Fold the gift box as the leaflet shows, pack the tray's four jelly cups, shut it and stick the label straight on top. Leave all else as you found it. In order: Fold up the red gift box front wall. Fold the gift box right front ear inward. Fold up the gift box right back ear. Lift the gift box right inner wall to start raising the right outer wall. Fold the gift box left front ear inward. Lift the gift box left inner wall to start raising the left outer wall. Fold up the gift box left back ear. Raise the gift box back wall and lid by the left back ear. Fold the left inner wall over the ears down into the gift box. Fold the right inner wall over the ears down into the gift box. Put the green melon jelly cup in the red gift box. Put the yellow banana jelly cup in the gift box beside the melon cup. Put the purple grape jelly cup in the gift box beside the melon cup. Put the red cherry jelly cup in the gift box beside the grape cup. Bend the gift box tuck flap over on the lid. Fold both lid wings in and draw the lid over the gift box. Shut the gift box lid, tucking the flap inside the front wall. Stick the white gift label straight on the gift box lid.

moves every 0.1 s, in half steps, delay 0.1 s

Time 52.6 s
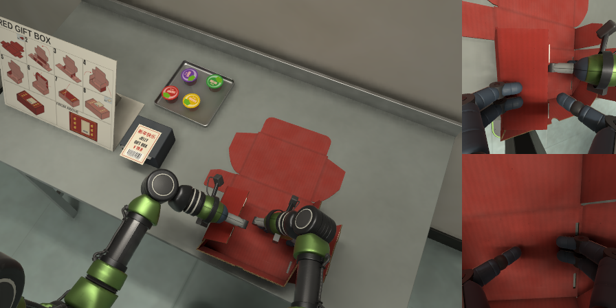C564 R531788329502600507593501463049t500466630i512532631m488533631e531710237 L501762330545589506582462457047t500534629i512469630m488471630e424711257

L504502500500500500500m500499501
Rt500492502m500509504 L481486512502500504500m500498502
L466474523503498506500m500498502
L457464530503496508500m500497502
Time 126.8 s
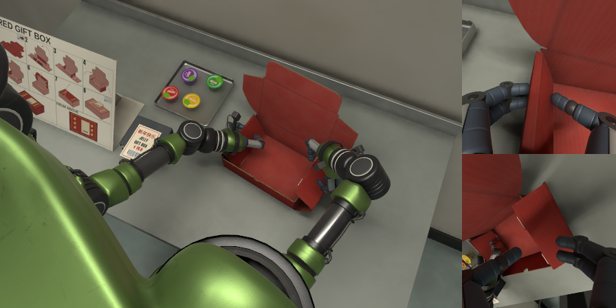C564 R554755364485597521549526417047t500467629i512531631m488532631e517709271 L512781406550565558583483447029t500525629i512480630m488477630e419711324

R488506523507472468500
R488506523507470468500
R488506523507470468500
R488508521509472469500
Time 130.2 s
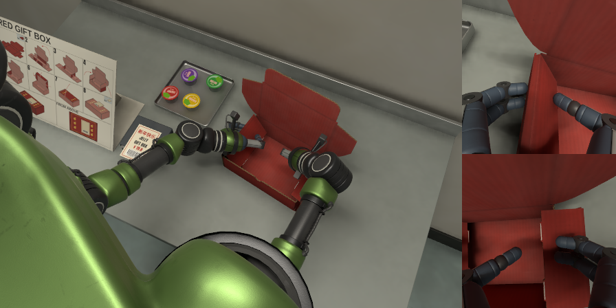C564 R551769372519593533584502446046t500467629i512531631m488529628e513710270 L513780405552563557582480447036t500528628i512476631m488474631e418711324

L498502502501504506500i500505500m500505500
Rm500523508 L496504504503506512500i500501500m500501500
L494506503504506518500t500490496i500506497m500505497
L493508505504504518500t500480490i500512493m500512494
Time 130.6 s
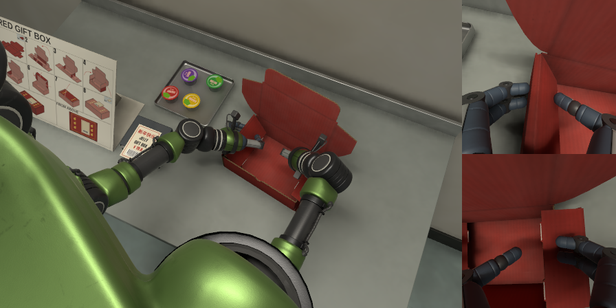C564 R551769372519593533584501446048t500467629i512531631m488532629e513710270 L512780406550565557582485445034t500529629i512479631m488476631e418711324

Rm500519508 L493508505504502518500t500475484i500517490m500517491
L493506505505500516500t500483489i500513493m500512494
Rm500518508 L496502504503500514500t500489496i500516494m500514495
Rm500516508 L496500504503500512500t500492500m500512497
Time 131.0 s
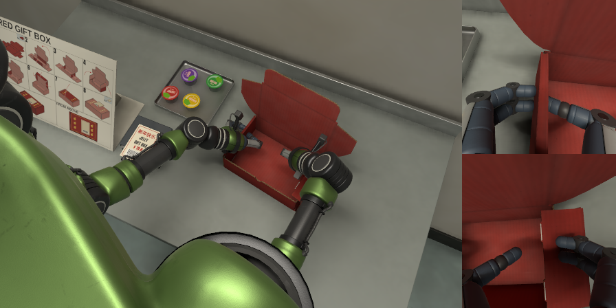C564 R551769372519593532584501446048t500467629i512531631m488534629e513710270 L510781407543569558583496444005t500510620i512489625m488488625e419711325

Lt500491499i500514495
Rm500515508 L500500504t500488496i500515493m500512494
Lt500487494i500516491m500513492
Rm500515508 Lt500486494
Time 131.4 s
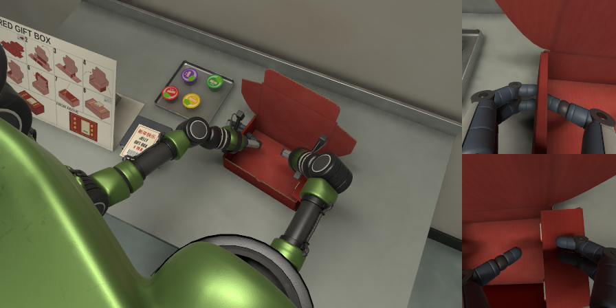C564 R551769372519592533584501446048t500467629i512531631m488533629e513710270 L510781407540570559583500444003t500511624i512491629m488491628e419711324

Rm500515508 Li500517490m500513491
Rm500514508
hold
Rm500514508
hold
Rm500514508 Li500517489m500514490
Rm500513508
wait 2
L502506502502502502500t500490497i500514491m500512491
L504510500506502505500t500493500i500511493m500510493
L502516500508502505500t500496501i500509494m500508494
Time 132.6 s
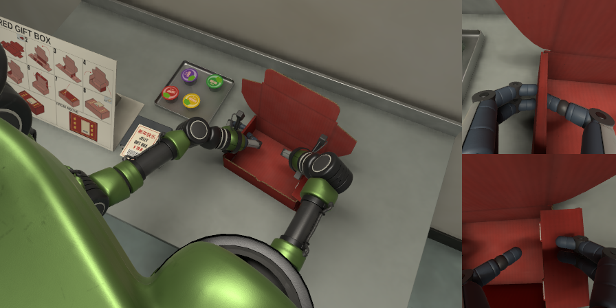C564 R551769372520592533584501446048t500467629i512531631m488533630e513710270 L510781407539570559583501444003t500511624i512491629m488491628e419711324

L502522502506502505500t500498502i500508495m500507495
Rm500512508 L502528502t500499502m500505496
L502530500500500504500t500495497i500505498m500502500
L502532500500500504500i500504499m500501501
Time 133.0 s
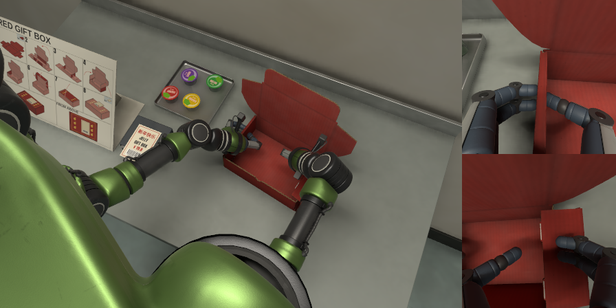C564 R551768372520592533585501447048t500467629i512531631m488533630e513710270 L510781407538569562583505444004t500513628i512491628m488492627e419711324

L502534500t500495497m500500501
Lt500496498
Rm500512507 L500528500504502500500
Li500504499
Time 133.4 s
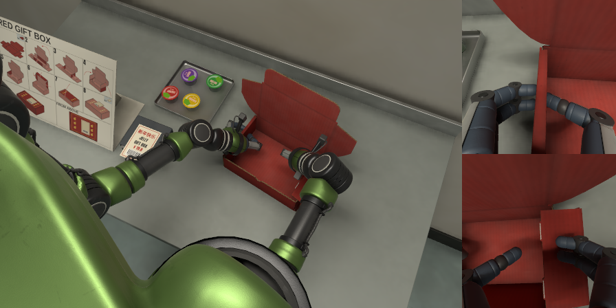C564 R551768372520592533585501447048t500467629i512531631m488532631e513710270 L510783407536571561583506444005t500513627i512490629m488491628e420711325

Lt500497499
hold
L502526502506500497500t500496499i500505499m500502500
hold
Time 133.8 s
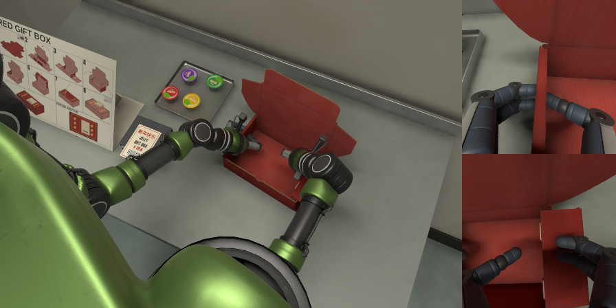C564 R551768372520592533585501447048t500467629i512531631m488532631e513710270 L510783407536571560582506444005t500513627i512490629m488491628e420711326

hold
R500510496503500508500 L502522502t500493497i500507498m500503499
R500496496505498512500m500512506 L502520502t500487491i500512494m500509495
R500484496509498515500 L502516502t500481486i500516490m500513492
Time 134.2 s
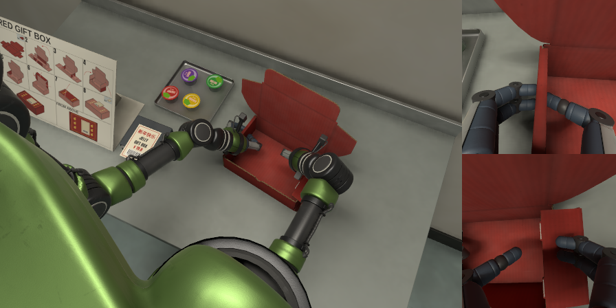C564 R551768371518592533585503447048t500467629i512531631m488534633e513710270 L509783407535572560583506444004t500513627i512491629m488491628e420711326

R504474496511496515500 L502514500t500481486
R515474485514494519500m500503500 Lt500481486i500517490m500513492
R529482470520488524500m500494497
R540490459524484528500m500490495
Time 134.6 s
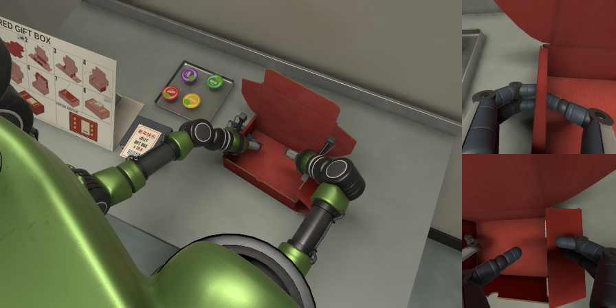C564 R552764369507591540585515450053t500467629i512531631m488543636e513710269 L509783407535572560583506444003t500512626i512491629m488492628e419711325

R544494456525484530500m500490495
R542498460525484530500
R537506463525484530500
R529520470526482528500
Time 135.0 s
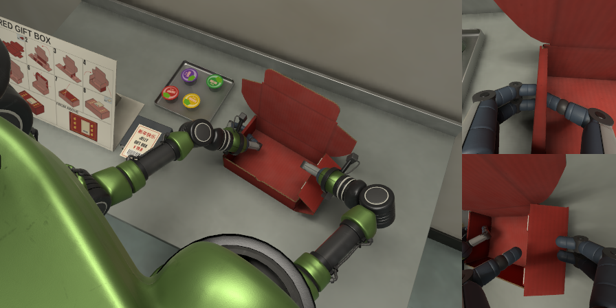C564 R559763362486583554585538463048t500467629i512531631m488533631e518709268 L509783407535572560583506444003t500512626i512491629m488492628e419711325

R522536478526482528500
R507550491524484524500
R496556502524484522500
R485544513516488518500
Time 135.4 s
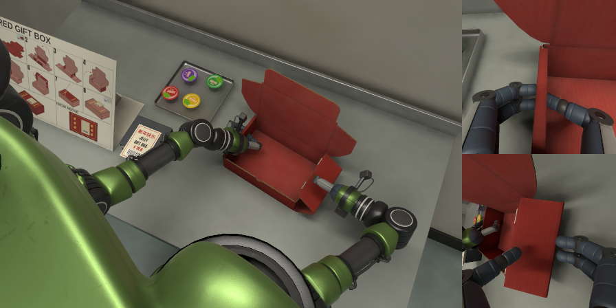C564 R562769359466569564580557480047t500467629i512531631m488532631e529706273 L509783407535572560583506444003t500512626i512491629m488492628e419711325

R478520522
R475502528500500500500 L502512502
R477494530495504493500t500500501
R481492532491508485500
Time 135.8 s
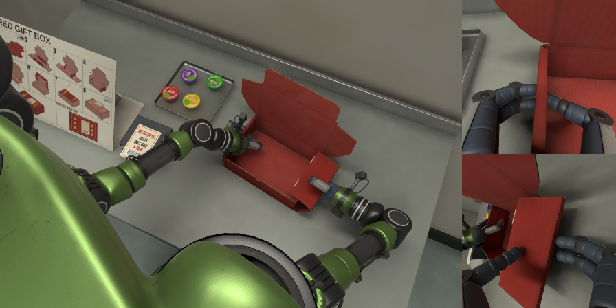C564 R559772363461564567577562486048t500467629i512532631m488532631e537702279 L509783407535572560583506444003t500512626i512491629m488492628e419711325

R481494536488512477500i500501499
R481498534489516471500
R483502529491518469500i500500499
R486504523493518471500
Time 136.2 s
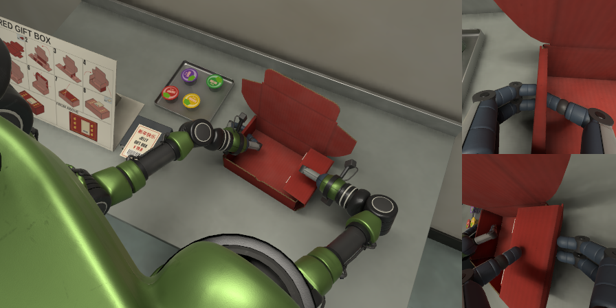C564 R556772368476573564584549476048t500467630i512533630m488532631e527706276 L509783407535572560583506444003t500512626i512491629m488492628e419711325

R488506519493518471500
R492506517495518469500
R497508516495518469500
R499508514497520468500t500500499
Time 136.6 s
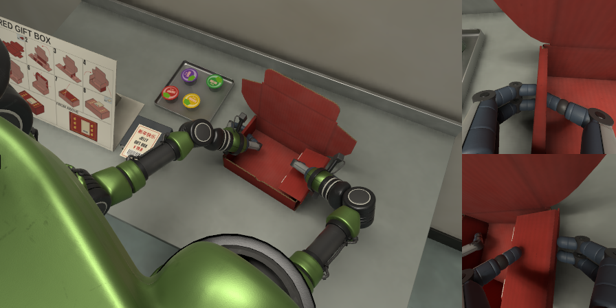C564 R555773372497578562588531464048t500467630i512533630m488532631e518709270 L509783407535572560583506444003t500512626i512491629m488492628e419711325

R501506514497520468500i500499501
R499506512497520468500
R499506514497520470500
R501510512499520472500
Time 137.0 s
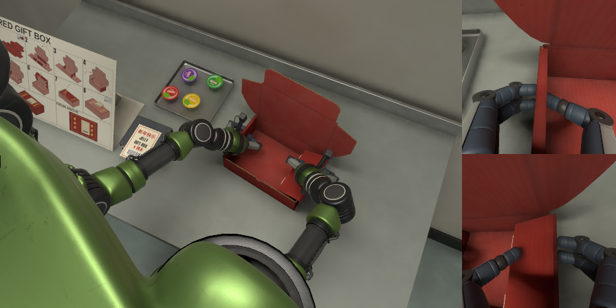C564 R555774374520578559587513453048t500467629i512533631m488532631e512711265 L509783407535572560583506444003t500512626i512491629m488492628e419711325

R501516508502516476500
R503520506504512478500
R501522506504512482500i500499500
R502518504503508486500t500500501
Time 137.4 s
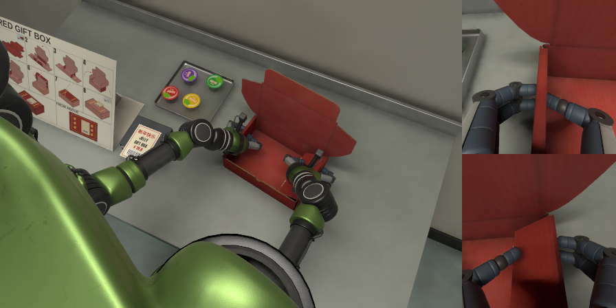C564 R556776375538573557583500444048t500467629i512532631m488532631e509711263 L509783407535572560583506444003t500512626i512491629m488492628e419711325

hold
R502504502500502496500
R500502502
Ri500499499
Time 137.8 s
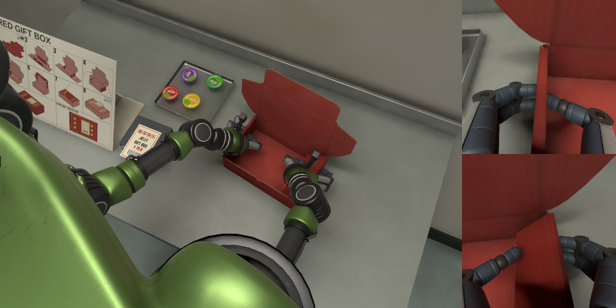C564 R557778376543570557581497442048t500467630i512532631m488532631e508711262 L509783407535572560583506444003t500512626i512491629m488492628e419711325

Ri500499500m500499500
R502508500500498502500i500500501m500495500
R506518497502496504500
R509522495504494504500m500498500
R509520495t500511496i500492497m500494497
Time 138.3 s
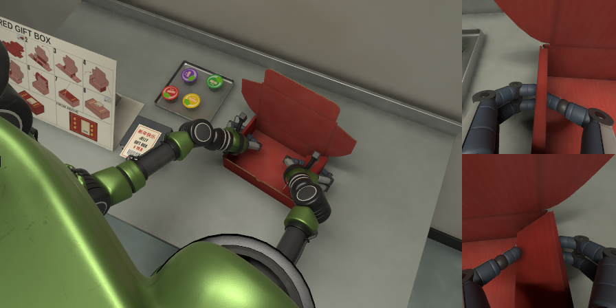C564 R557779375542571557582498443047t500467630i512532632m488529631e508711263 L509783407535572560583506444003t500512626i512491629m488492628e419711325

R509514495t500515494i500489496m500492496
R509508495t500510496i500493497m500495498
R510504495t500508497i500494498m500494499
R508502497t500507498i500495499m500494500
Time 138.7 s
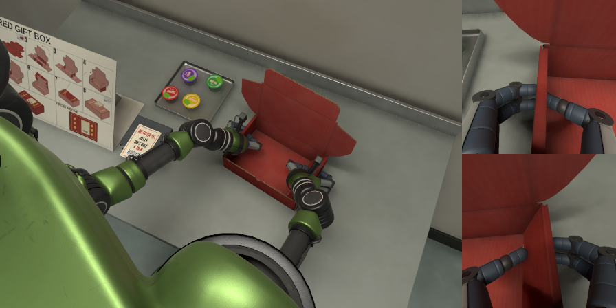C564 R558782374540570559583500444029t500477626i512524628m488523628e509711263 L509783407535572560583506444003t500512626i512491629m488492628e419711325

R506500497t500507498i500494499
R504500498t500508498i500494500m500494500
R500500500500500500500t500508497i500494499m500494499 L500500500500500500500
Rt500508497i500495499m500494498
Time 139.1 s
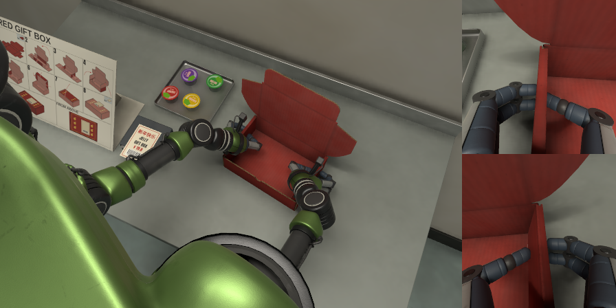C564 R559782374540570558583499444018t500482625i512518627m488517628e509711263 L509783407535572560583506444003t500512626i512491629m488492628e419711325

Rt500508497i500494499m500493498
Rt500507498i500493499m500492498
Rt500507498i500493498m500491497
R498500500t500506498i500492497m500490496
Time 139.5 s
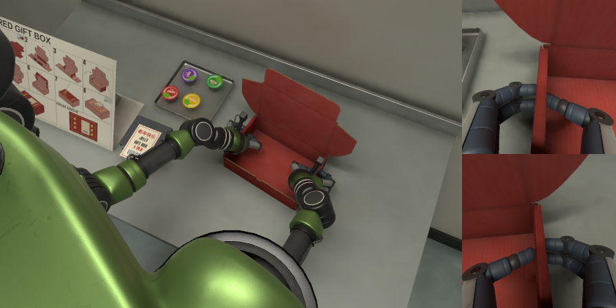C564 R560782374541571558582499443008t500488624i512514628m488514628e509711263 L510783407534573560583506445003t500512627i512491629m488492628e419711325

Rt500506498i500491497m500489496
Rt500507498i500491497m500489496
Rt500508496i500490496m500488495
R498500500t500509495i500490495m500488494
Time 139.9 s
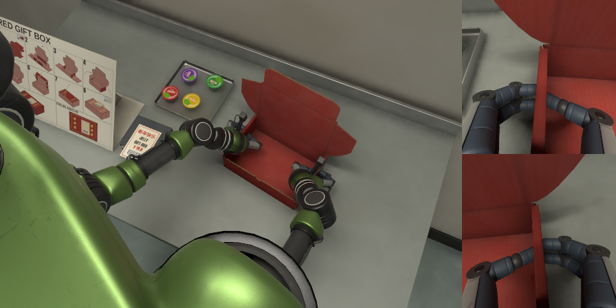C564 R560782374541571558582499443004t500491625i512512628m488512629e509711263 L509783407534572560583506445003t500512626i512491629m488492628e419711325

R500500498t500510495i500489495m500487494
R504498496502498502500t500510494m500487493
R504498496i500489494m500487493
R504498496t500512492i500488493m500486492
R504498496502498500500
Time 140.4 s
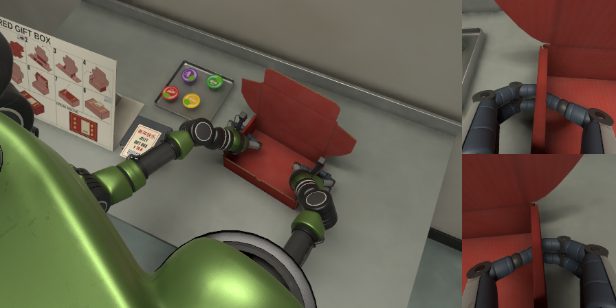C564 R560782374540571558583500444003t500490626i512511629m488511629e509711263 L509783407534572560583506445003t500512627i512491629m488492628e419711325

hold
Rt500514491i500487493m500485492
hold
hold
R502504500500500496500i500488492m500486491
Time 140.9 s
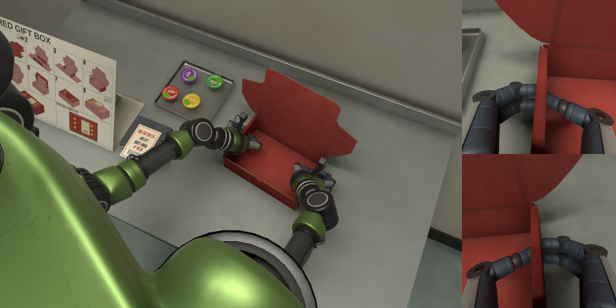C564 R560781373539571559583500444003t500490626i512510629m488510630e509711263 L510783407534572560583506445003t500512627i512491629m488492628e419711325

R502508502501500492500t500511493i500490494m500489493
R502514500499500492500t500509495i500492495m500490494
R500520500499500494500t500507496i500493496m500492495
R500524500498500496500t500507497i500494496m500493496
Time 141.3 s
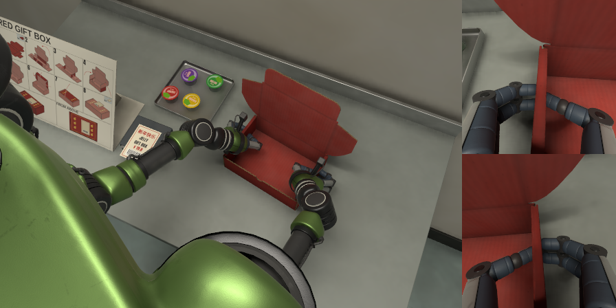C564 R560782374542570558583497444003t500489626i512510629m488510629e509711263 L510783407534572560583506445003t500512627i512491629m488492629e420711325

R500530498t500506497i500496498m500495498
R500532498500500496500t500506498i500496499
R502534498500500496500i500496499m500495499
R502532498t500505499m500496499
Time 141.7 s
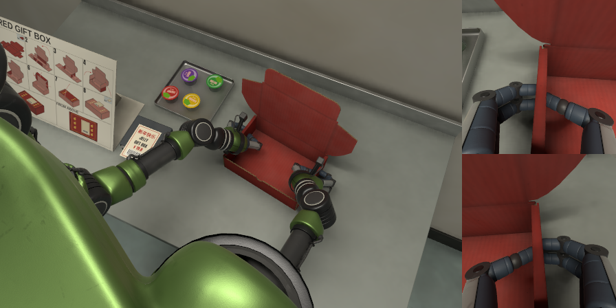C564 R561782374542570557583495444004t500489626i512510628m488510629e510711264 L510783407534572560583506445003t500512627i512491629m488492629e420711325

hold
Ri500497499
L500502500
hold
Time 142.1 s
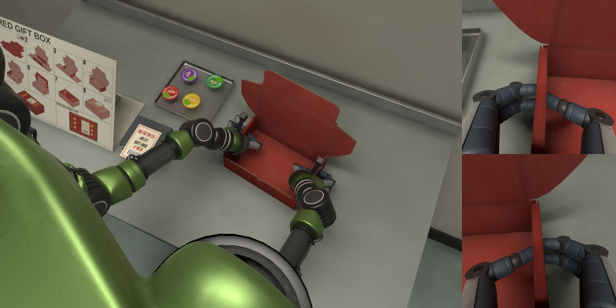C564 R561783374542571556583494444004t500489626i512511628m488510629e510711265 L510783407534572560583506445003t500512627i512491630m488492629e420711325

Rt500505499
hold
hold
hold
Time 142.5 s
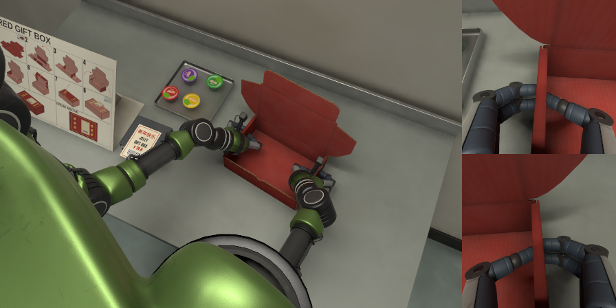C564 R561783373542571556583494444004t500488627i512511629m488510629e510711265 L510783407534572560583506445003t500512627i512491630m488492629e420711325

L502506500506504497500t500482487i500516491
L504512502510504495500t500485490i500513492m500510493
L504518502510504497500t500489493i500511494m500507495
L504524502t500491495i500509496m500506497
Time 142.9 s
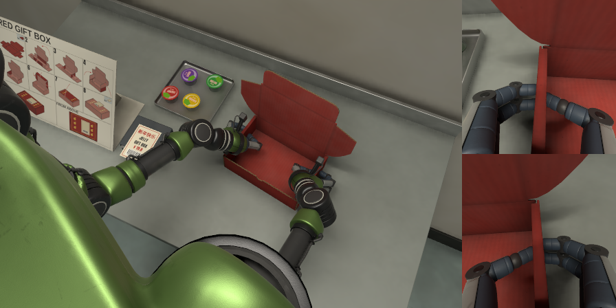C564 R560783373542571556583494444004t500488627i512511629m488510629e510711265 L510783407535571561583506444003t500512627i512491630m488492629e420711325

L504530502t500492496i500508496m500504498
L502532502510502497500i500507497
L502532502t500493497m500503499
Lt500494497m500502499
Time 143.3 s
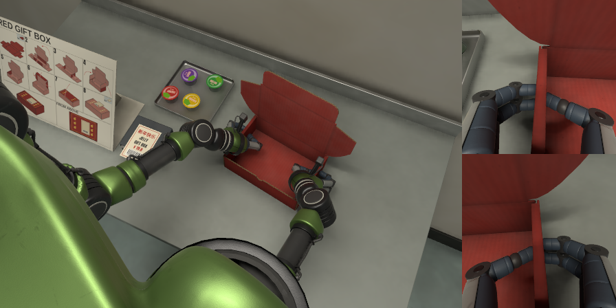C564 R560783373542571556583494444005t500488627i512511629m488510629e510711265 L510783407535571561583508444004t500513627i512491629m488492628e420711326

L502532502508504497500i500506498
hold
Lt500494498
hold
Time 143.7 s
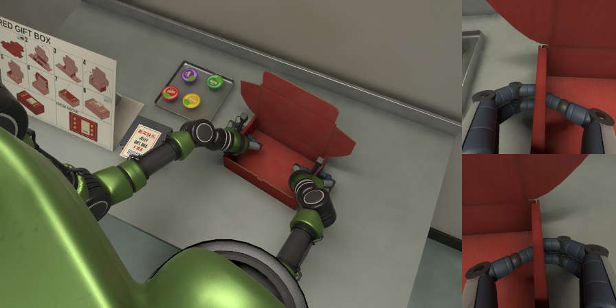C564 R561783373542571556583494444005t500488627i512511629m488510629e510711265 L510783407534572561582509444004t500513627i512491629m488492628e421711326

hold
Lt500495498
R502526500t500504498i500498499m500497499 L504530502509502493500t500496499i500504499m500501500
R500516500506498499500t500501500i500499500m500499500 L502520502505502490500t500499500i500502500
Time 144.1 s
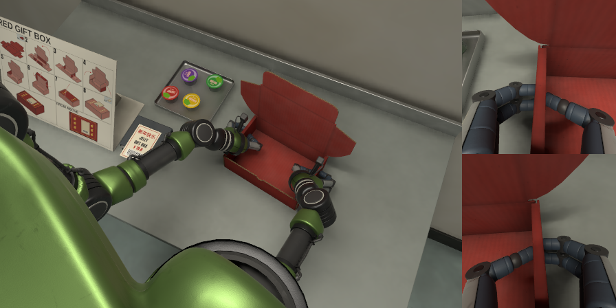C564 R561783373542571556583494444005t500488627i512511629m488510629e510711265 L510783407534572561582509444004t500513627i512491629m488492628e421711326

R500506498508498503500t500499500i500501500m500501500 L502506500503502488500t500501500i500499500m500499500
R500496498510500505500t500498500i500502500m500502500 L502494500501502486500t500502500i500498500m500498500
R500486498510500505500t500497500i500503500m500503500 L502484500499502484500t500503500i500497500m500497500
R500484498t500496500i500504500m500504500 L502484500t500504500i500496500m500496500
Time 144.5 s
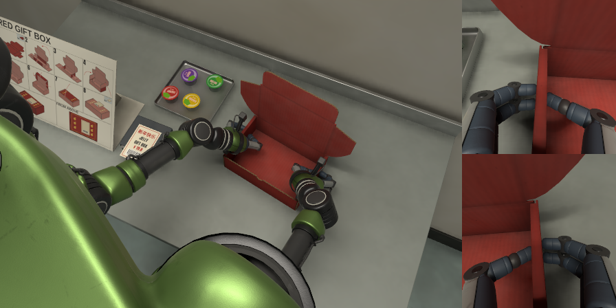C564 R560783373540572557583498444008t500486627i512512629m488511630e510711264 L510783407537572559583504444008t500515627i512489630m488490628e419712325

R498488498506498501500t500491501i500508501m500509501 L500486498t500509501i500490500m500490501
R496494496i500507501 Li500491501m500490502
Rt500495501i500506501m500506500 Lt500504502i500493501
R498500498502500500500t500498501m500503500
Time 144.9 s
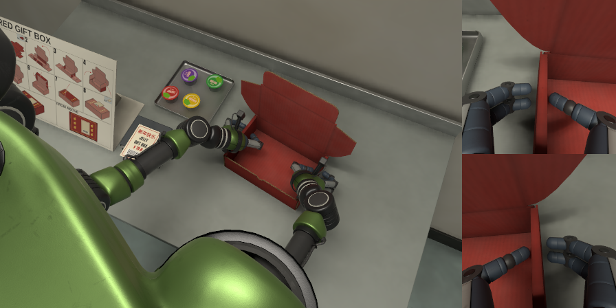C564 R560781373539571559583500445024t500478628i512519630m488519630e509711263 L510781407540570559582500443025t500523628i512480630m488481630e418712324

Rm500502500
R500500500
hold
L498500498
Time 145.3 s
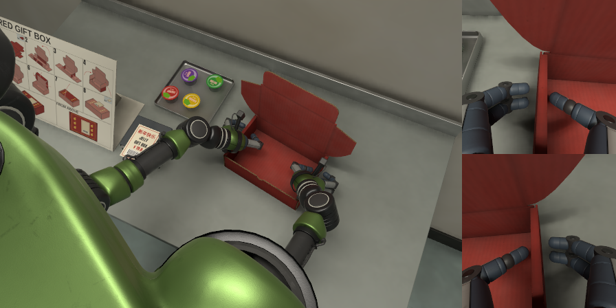C564 R561781373539570559583501445028t500477629i512522630m488522630e509711263 L510781407540570559582500443027t500523630i512478631m488479630e418711324

R498498498
R496498496 L496502498
hold
hold
hold
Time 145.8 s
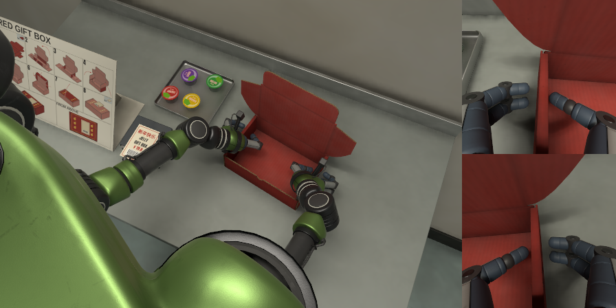C564 R560781373539570559583501445028t500477629i512522630m488522630e509711262 L510781407540570559582500443027t500523630i512478631m488479630e418711324

R495470491494500503500 L495472490494500503500
R489442485489500507500 L487444483487500507500
R486422479485500509500 L484422476485500511500
R484426478485500511500 L482424478485498511500
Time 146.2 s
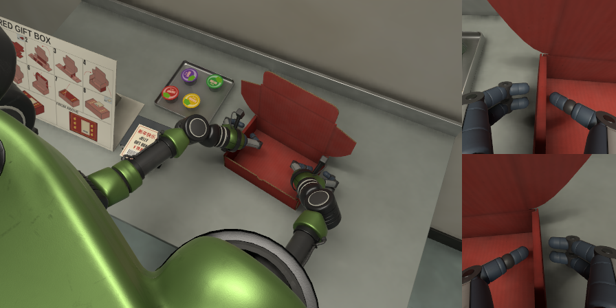C564 R560776372537573557583501445028t500477629i512522630m488522630e508711261 L509777405539572557582500443027t500523630i512478631m488479630e417711322

R489448485489500507500 L487448485
hold
L498494498
hold
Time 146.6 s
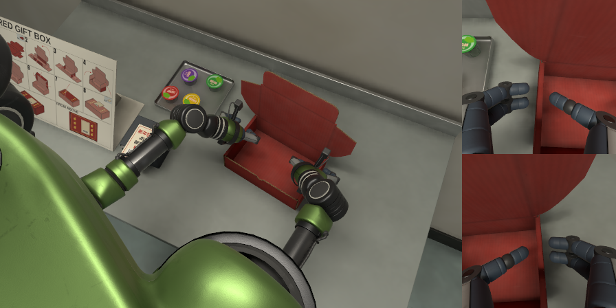C564 R557766369534578552583501445028t500477629i512522630m488522630e506711259 L507767403535578552583500444027t500523630i512478631m488479630e415711320

hold
hold
hold
hold
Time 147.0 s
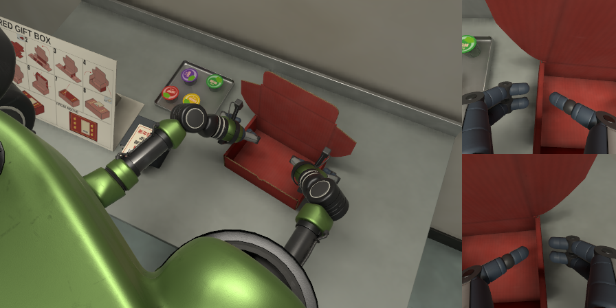C564 R558766369534579552583501445028t500477629i512522630m488522630e506711259 L507767403535578552583500444027t500523630i512478631m488479630e415711320

R498500498 L500498498
hold
hold
R498498498
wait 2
R530486475494490495500
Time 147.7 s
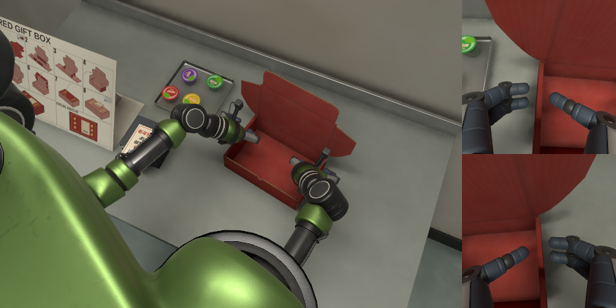C564 R557766369534578552583501445028t500477629i512522630m488522630e506711258 L507766402535578552583500444027t500523630i512478631m488479630e415711320

R565474452487482491500
R592470432481474486500
R601476425479472484500
R606480419480470482500
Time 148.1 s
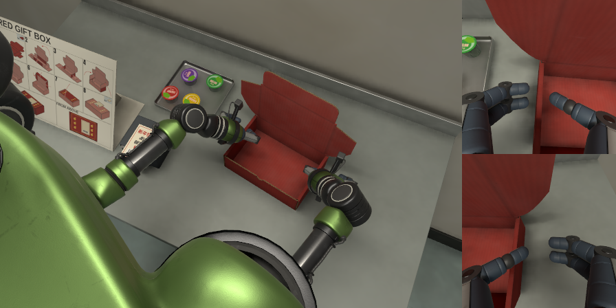C564 R569763361533580550589492455028t500477629i512522630m488522630e508711260 L507766402535578552583500444027t500523630i512478631m488479630e415711320

R606480419482470480500
R606480419482470480500
R599480425484472480500
R567486446487482487500
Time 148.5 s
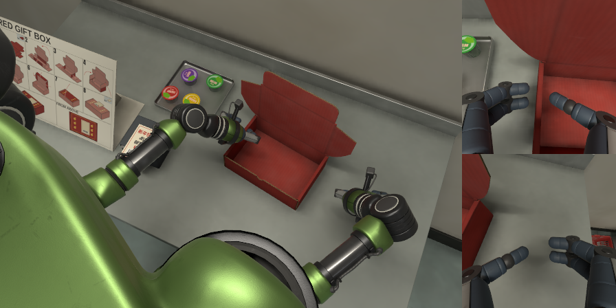C564 R588759346533582547594477474028t500477629i512522630m488522630e515710264 L507766402535578552583500444027t500523630i512478631m488479630e415711320

R531494473
R507498493
hold
R498498500500500498500
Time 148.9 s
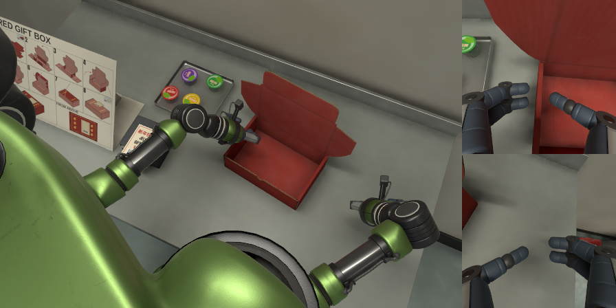C564 R595758341534582546594472481028t500477629i512522630m488522630e520710265 L507766402535578552583500444027t500523630i512478631m488479630e415711320

hold
hold
hold
Lt500506506i500494506m500493506
Lt500523515i500478515m500477515
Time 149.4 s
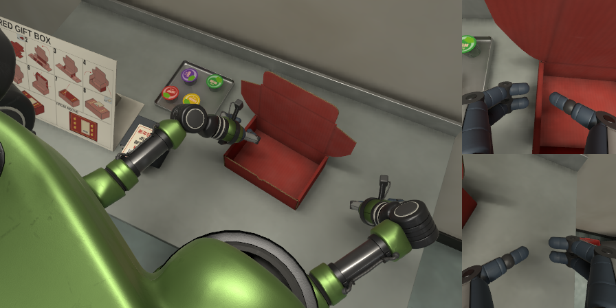C564 R595758341534582546594471481028t500477629i512522630m488522630e520710265 L507767402535578552583500444028t500523630i512478631m488478631e415711320

Lt500540516i500460516m500460516
Lt500540510i500456509m500457509
Lt500526502
Lt500515498i500486498m500485498
